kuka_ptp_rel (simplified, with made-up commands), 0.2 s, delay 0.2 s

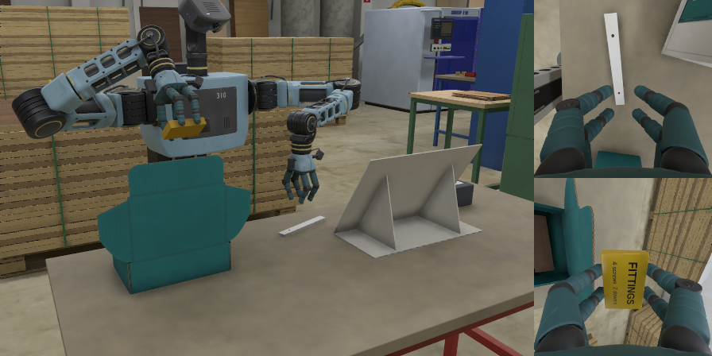R joints 92 72 -51 136 85 -102 60, 419 -254 1185, 62 -3 -79, 79 0 62, 49, tips 19 -31 131, 19 34 131, -19 33 131, -19 -32 131. L joints 93 60 -104 136 83 -81 -101, 333 175 915, 0 0 -100, 100 6 0, 27, tips 19 22 132, 19 -21 131, -19 -20 132, -19 21 131. Torso joints 698. Base. Camera 1400 -777 1388, -76 59 -28, 61 79 0

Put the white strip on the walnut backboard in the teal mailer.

R: PTP_REL {A1 -0.05, A2 0.03, A3 -0.02, A4 -0.04, A5 -0.04, A6 0.06, A7 -0.06}
R: GRIP(34.0)
L: PTP_REL {A1 -2.85, A2 -0.49, A3 -1.49, A4 -1.48, A5 -3.50, A6 2.30, A7 0.35}
L: GRIP(59.9)
L: SET_thumb({thumb_x 0.0, thumb_y -1.0, thumb_z -0.4})
L: SET_index({index_x 0.0, index_y 1.1, index_z -0.6})
L: SET_middle({middle_x 0.0, middle_y 0.9, middle_z -0.5})
